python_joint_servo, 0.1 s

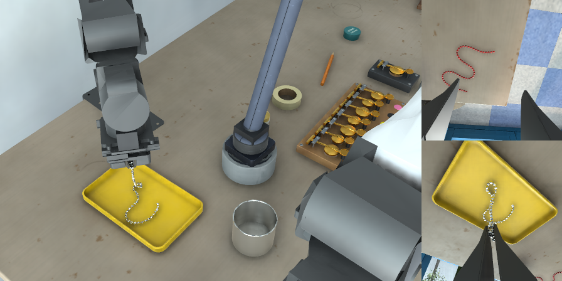R joints 58 -7 116 59 92 2, 193 -97 94, 13 15 -98, -82 57 -2, 7. L joints -2 -9 103 88 92 -2, 237 315 168, -2 4 -100, -1 100 4, 75. Camera 490 359 667, -52 -48 -71, -68 73 0
right.servo_j([1.006, -0.120, 2.031, 1.038, 1.601, 0.037])
right.gripper.move(0.007)
left.servo_j([-0.041, -0.162, 1.791, 1.529, 1.607, -0.028])
left.gripper.move(0.075)

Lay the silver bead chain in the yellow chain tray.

right.servo_j([0.999, -0.087, 2.140, 0.913, 1.601, 0.036])
right.gripper.move(0.004)
